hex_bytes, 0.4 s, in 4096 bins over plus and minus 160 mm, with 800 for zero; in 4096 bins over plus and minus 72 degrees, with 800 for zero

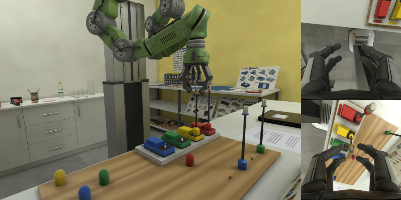R 171 74 661, 0 100 0, 90 0 -43, 33, tips 18 -25 146, 18 24 147, -18 21 146, -18 -21 147. L 225 64 969, 0 100 0, -72 0 -70, 49, tips 18 33 147, 18 -32 147, -18 -32 147, -18 32 147. Base. Camera 1057, -1 17 99, 100 3 0

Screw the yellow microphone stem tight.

8588338007FA8002CFB798008008008008008008008117FE8008008008008008008008008009B5800800800800800800800800800800800800800800800
